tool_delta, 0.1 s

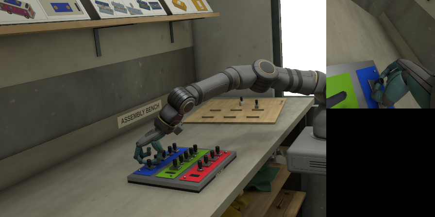R -84 398 1084, -4 100 2, -100 -4 6, 4, tips 14 27 90, 15 48 91, 6 37 53. Base. Camera 433, -2 21 98, 99 10 0

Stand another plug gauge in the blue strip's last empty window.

R500500500500500500504t500497500i500503500m500500501 B500500500
